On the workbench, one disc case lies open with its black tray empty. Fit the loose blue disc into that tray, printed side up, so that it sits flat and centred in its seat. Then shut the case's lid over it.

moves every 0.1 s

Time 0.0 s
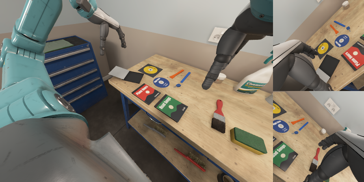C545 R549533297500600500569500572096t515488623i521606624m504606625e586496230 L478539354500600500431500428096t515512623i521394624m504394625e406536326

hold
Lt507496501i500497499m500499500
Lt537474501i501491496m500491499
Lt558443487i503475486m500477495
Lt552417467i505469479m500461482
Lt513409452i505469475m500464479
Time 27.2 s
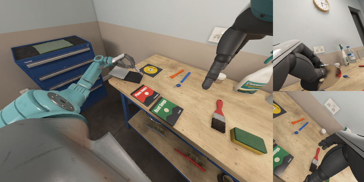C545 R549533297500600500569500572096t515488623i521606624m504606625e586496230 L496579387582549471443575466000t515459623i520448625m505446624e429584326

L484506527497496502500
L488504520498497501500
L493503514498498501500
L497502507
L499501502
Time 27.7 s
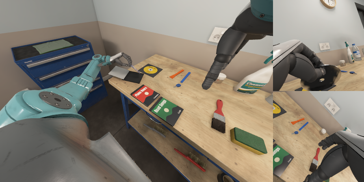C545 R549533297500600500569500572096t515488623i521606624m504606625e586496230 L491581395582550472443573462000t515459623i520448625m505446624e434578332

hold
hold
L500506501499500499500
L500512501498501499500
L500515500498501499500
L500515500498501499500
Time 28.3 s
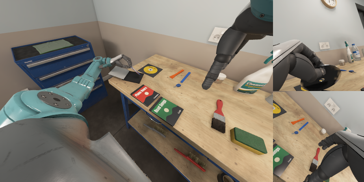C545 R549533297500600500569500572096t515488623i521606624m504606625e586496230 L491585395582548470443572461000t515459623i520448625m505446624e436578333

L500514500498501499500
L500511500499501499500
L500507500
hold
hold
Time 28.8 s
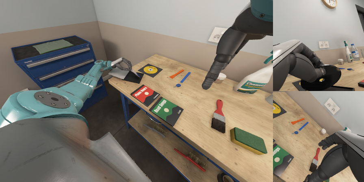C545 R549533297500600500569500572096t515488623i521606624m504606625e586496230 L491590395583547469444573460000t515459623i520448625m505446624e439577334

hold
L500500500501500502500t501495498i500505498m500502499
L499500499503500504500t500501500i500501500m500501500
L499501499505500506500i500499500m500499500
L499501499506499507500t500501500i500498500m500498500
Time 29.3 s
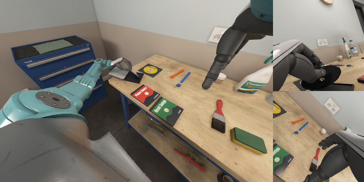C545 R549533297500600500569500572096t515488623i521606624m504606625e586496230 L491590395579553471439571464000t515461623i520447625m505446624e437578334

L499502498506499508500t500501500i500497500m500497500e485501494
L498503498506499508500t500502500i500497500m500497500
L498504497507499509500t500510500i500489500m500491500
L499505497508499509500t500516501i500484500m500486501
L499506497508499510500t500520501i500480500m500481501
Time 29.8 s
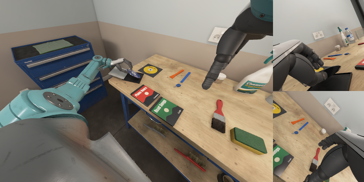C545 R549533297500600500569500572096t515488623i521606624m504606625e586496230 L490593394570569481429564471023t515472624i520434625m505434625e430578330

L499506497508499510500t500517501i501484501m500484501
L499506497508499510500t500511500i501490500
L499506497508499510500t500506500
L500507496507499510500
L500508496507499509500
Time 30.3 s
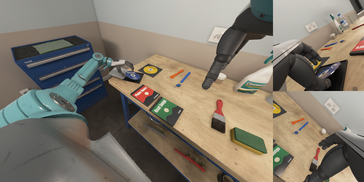C545 R549533297500600500569500572096t515488623i521606624m504606625e586496230 L489597393556583493418554479051t515486624i521421625m505421625e423578327

L500507497507499509500
L500507497507500508500
L500507497506500508500
L500507497506499507500
L500506497505499506500
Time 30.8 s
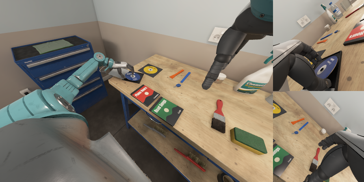C545 R549533297500600500569500572096t515488623i521606624m504606625e586496230 L488601392544590504412544483051t515487624i521421625m505421625e418577325

L499506497504500505500
L501504500502500503500
L503502501
L504500503
L504500502t501501500e501497503
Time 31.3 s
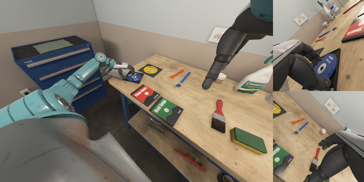C545 R549533297500600500569500572096t515488623i521606624m504606625e586496230 L489603392540591507410541484050t515486624i521421625m505421625e418577325

L503500501
Lt501500500
L499500500
L497500499t500499500
L496500498
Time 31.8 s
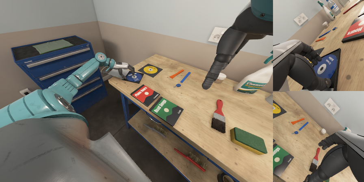C545 R549533297500600500569500572096t515488623i521606624m504606625e586496230 L489603392540591507410541484050t516486624i521421625m505421625e417576325

L496499498
L497496498
L499493499
L500494500
hold
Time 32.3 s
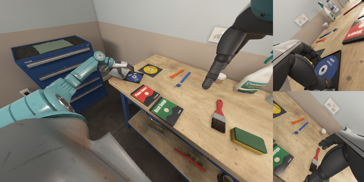C545 R549533297500600500569500572096t515488623i521606624m504606625e586496230 L488600391540591507410541484050t516486624i521421625m505421625e416575324

L500500500
hold
L500499500t500503500i500497500m500497500
L500492500t500508500i500492500m500491500
L500484500t500510500i500490500m500490500
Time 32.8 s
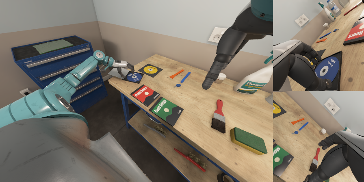C545 R549533297500600500569500572096t515488623i521606624m504606625e586496230 L488599391540591506410541484055t515488624i521418625m504418626e416574325

L498475502501499500500
L493471506501498499500
L480479515501495496500i500499500
L467490524502493492500
L460497528503491491500
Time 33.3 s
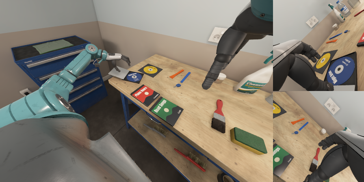C545 R549533297500600500569500572096t515488623i521606624m504606625e586496230 L478588399547588513415548478070t515496624i521410625m504411625e414571325

L459499529503491491500
L459499528503491491500
L460500528503490491500
L462503526503491492500
L468508521504493492500
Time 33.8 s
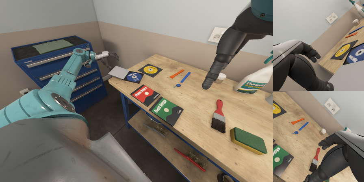C545 R549533297500600500569500572096t515488623i521606624m504606625e586496230 L458588414558578525429563469071t515496624i521410625m504411625e417572327

L479518512504495492500
L490526505503497493500
L496524501503499495500
L498517500502500496500
L499509500
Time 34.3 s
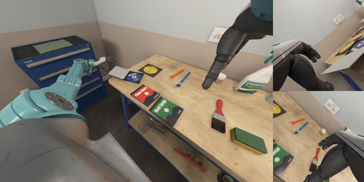C545 R549533297500600500569500572096t515488623i521606624m504606625e586496230 L454598416565569531438572470071t515496624i521410625m504411625e423573330

hold
hold
hold
L503501499t500494500i500506500m500505500
L506502498
L509503498t500494500i500506500m500505500
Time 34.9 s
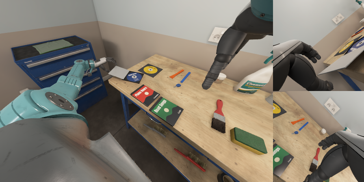C545 R549533297500600500569500572096t515488623i521606624m504606625e586496230 L455599416565570531437572470063t516492624i521415625m504414626e423575329

L511503498t500495500i500506500m500505500
L512503498t500495500i500506500m500505500e497507494
L510502497501500500500i500505500m500505500e497506494
L506497497503501500500t499496500i500505500m500505500e497504495
L502493496505502500500t499496500i500505500m500505500
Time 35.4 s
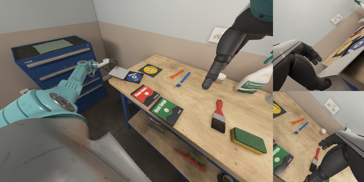C545 R549533297500600500569500572096t515488623i521606624m504606625e586496230 L460600415565569532437572471050t515486624i521422625m505421626e422579327

L500490496507503500500t500496500m500505500
L500488495509503499500t500496500i500505500m500505500
L501488495509503499500t500496500i500504500m500505500
L502489495510504500500t500496500i500504500m500505500
L502489496510504500500t500496500i500504500m500505500
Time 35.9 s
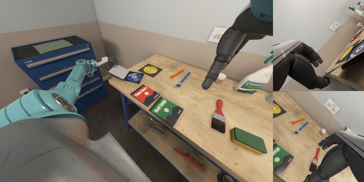C545 R549533297500600500569500572096t515488623i521606624m504606625e586496230 L461594413567563538436576487037t515481624i521429625m505429626e421580325

L502490496510503500500t500496500i500504500m500505500
L502492496510503500500t500496500i500504500m499506500
L502494495510504499500t500496500i500504500m499506500
L502495496510504499500t500496500i500504500m500506500
L502496497510504500500t500495500i500504500m500506500
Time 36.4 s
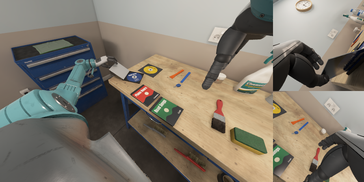C545 R549533297500600500569500572096t515488623i521606624m504606625e586496230 L462589411571555545437577505025t515476624i521435625m504437626e422581324

L502496497509504500500t500495500i500504500m500506500
L502497497509503500500t500495500i500504500m500506500
L501499498508503500500t500495500i500504500m500506500
L500499498507503500500t500495500i500504500m500506500
L501498499504501501500t500495500i500505500m500506499
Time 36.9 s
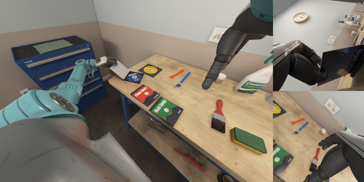C545 R549533297500600500569500572096t515488623i521606624m504606625e586496230 L462588409574547549438575521011t515470625i521441625m504446626e423580326

L502498499502500502500t500495500i500505500
L501499499501500502500t500494500i500505500
L501499500500500502500t500494500i500505500
L500499500500500501500t500496500i500505500
L500500500t500494498i500503499m500502499
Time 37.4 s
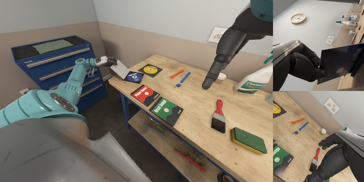C545 R549533297500600500569500572096t515488623i521606624m504606625e586496230 L463587409572548550436573522000t516464625i521448626m504449625e423581325

Lt501489496i499505497m500504498
Lt501485494i499507496m501506497
Li499507496
L501498499501500502500t501486495i499508497m501508497
L503496499502500505500
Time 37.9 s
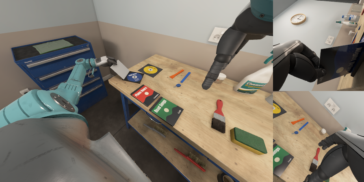C545 R549533297500600500569500572096t515488623i521606624m504606625e586496230 L463587409572549550435572523000t516461624i521449624m505450625e423581325

L505493498502500508500
L507492498503500510500
L510490497504500513500
L512489496505500515500
L514488495505500516500e486490496
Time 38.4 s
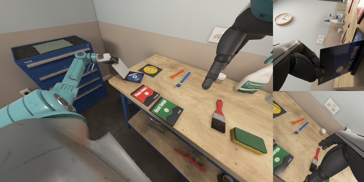C545 R549533297500600500569500572096t515488623i521606624m504606625e586496230 L467583408560559554422556527000t516462624i520449625m504451625e418579323

L515490495506500517500e486488497
L516492494506500517500
L516492494506500516500
L516493494505500516500
L516494495505500517500
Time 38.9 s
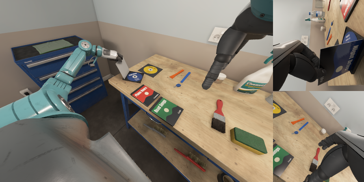C545 R549533297500600500569500572096t515488623i521606624m504606625e586496230 L475579405540568561409526532000t516462624i520449625m504451625e412572323

L517496495506500517500
L517496494506500516500
L517497494505500515500
L517498494505500514500
L517500494504500514500
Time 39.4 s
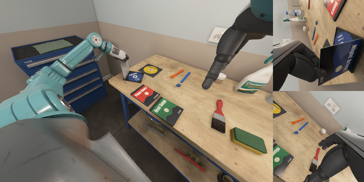C545 R549533297500600500569500572096t515488623i521606624m504606625e586496230 L482577403521571568405497532000t516462624i520449625m504451625e410560327

L517501494504500514500
L514501495504500513500
L512502496504500511500
L510503497503500508500
L508503498502500506500t499486495
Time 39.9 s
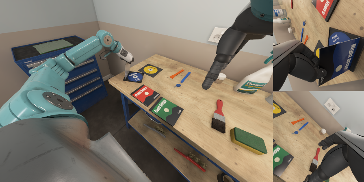C545 R549533297500600500569500572096t515488623i521606624m504606625e586496230 L489578400504568573409472531000t516462624i520449625m504452625e414555331

hold
hold
hold
L501501500499500500500t500493497i500504498m500503498
L502501500497500499500t501500500i500501500m500501500
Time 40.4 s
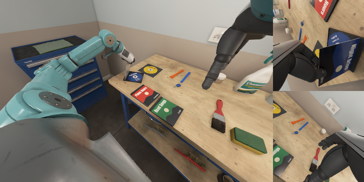C545 R549533297500600500569500572096t515488623i521606624m504606625e586496230 L490578400502568574410469531000t515462624i520449625m504452625e416557332

L506501499493500496500t500501500i500499500m500499500
L511502498490500494500t500501500i500498500m500498500
L515503498488500493500t500501500i500497500m500497500
L517503498486500493500t500502500i500496500m500497500
L517503498485500492500t500508500i500490501m500490499
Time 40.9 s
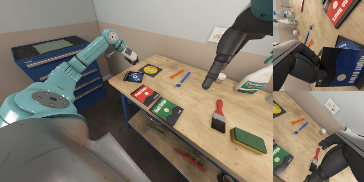C545 R549533297500600500569500572096t515488623i521606624m504606625e586496230 L498580398510581557407487535004t515466625i520446625m504448625e424561335

L517504498484499491500t500514499i500485500m500486499
L517506498484499491500t500517500i501482501m500483500
L517507498485500492500t500517500i501482500m500483501
L517508498485500492500m500485501
L517509498485500492500
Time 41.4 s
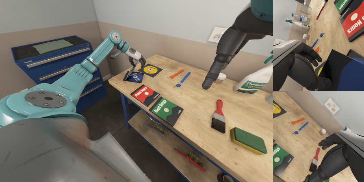C545 R549533297500600500569500572096t515488623i521606624m504606625e586496230 L507584396524592532407512535049t515487624i521422625m504424625e435566339

L516510498485500492500
L516512499485499492500i500499500m500498500
L514513499485499492500
L513515500485499492500
L511517501485499492500
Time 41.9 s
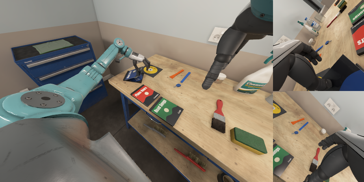C545 R549533297500600500569500572096t515488623i521606624m504606625e586496230 L515590394536593508410532529053t515488624i521421625m504421625e446569340

L509519501485500492500t500499500
L506517501487500493500t500497500
L504514501490500495500
L502512500495500497500t500498500
L502510500
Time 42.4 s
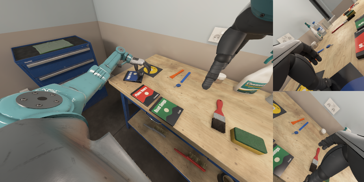C545 R549533297500600500569500572096t515488623i521606624m504606625e586496230 L518599394546588489414547520050t515486624i521421625m504421625e455569341

L501509500
L500508500
L500508500
L501509500
L501508500t500502500
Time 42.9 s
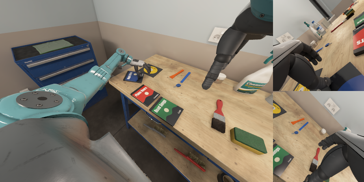C545 R549533297500600500569500572096t515488623i521606624m504606625e586496231 L518601394546588489414547520048t516483624i521421625m504421625e456569341

L501507500t499503500
Lt499504501
Lt499505501
Lt499506501
hold
Lt499507501
L504501499
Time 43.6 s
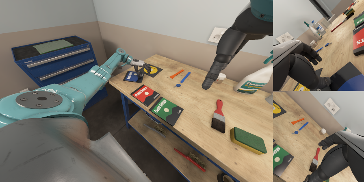C545 R547528298500600500568500573096t515488623i521606624m504606625e585492232 L515596395546588490414547519048t516483624i521421625m504421625e453564341

L505495499t498508500
L504487499
L501478500t499502500
L494470501t500497500
L486466503t501496500
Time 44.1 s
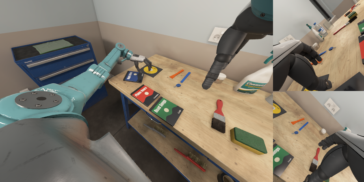C545 R549533297500600500569500572096t515488623i521606624m504606625e586496230 L518590394546588490414547520053t514489625i521421625m504421625e455567341

L478465504t501496500
L473466506
L475471505
L479476504
L484483504
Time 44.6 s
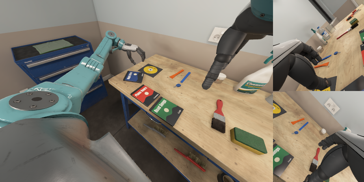C545 R549533297500600500569500572096t515488623i521606624m504606625e586496230 L506575397546588490414547520050t515486625i521421625m504421625e449559343

L489489503
L495495501
L499498500
hold
hold
